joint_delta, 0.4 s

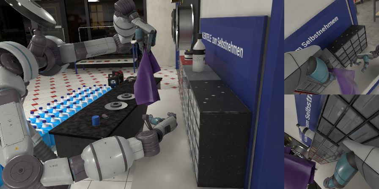R joints 59 42 -38 92 132 -43 8, 733 -79 971, -31 95 -5, 95 31 0, 49, tips 21 11 153, 21 106 155, 9 54 93. L joints 119 39 -60 115 73 -98 55, 665 58 1272, 0 -1 -100, -97 26 0, 0, tips 22 -45 154, 26 -66 156, 9 -56 79. Torso joints 444. Camera 764 -1116 1422, -11 95 -31, 99 10 -5

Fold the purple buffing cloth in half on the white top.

R500500500500500500500499t500500500i500500500m500501499 L500500500500500501499501t501474490i503524490m500501501
